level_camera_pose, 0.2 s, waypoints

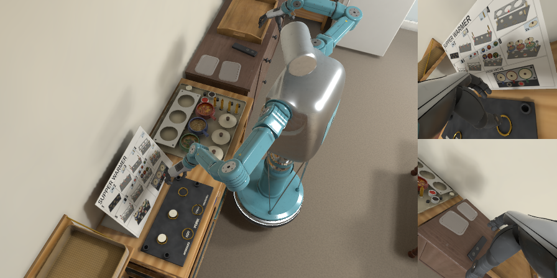R 377 1240 1603, 0 100 0, -94 0 35, 96, tips 15 -12 123, 21 106 124, 4 106 125. L -108 1467 775, 0 100 0, 91 0 41, 51, tips 16 -14 124, 24 -80 125, 7 -80 126. Base. Camera 1579, 2 82 57, 100 -3 0
R594810651500600500406500535096t500500500i500500500m500500500 L473867444500600500591500541051t500500500i500500500m500500500 B500500500

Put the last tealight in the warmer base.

L475862460501600500595499532051m500499500
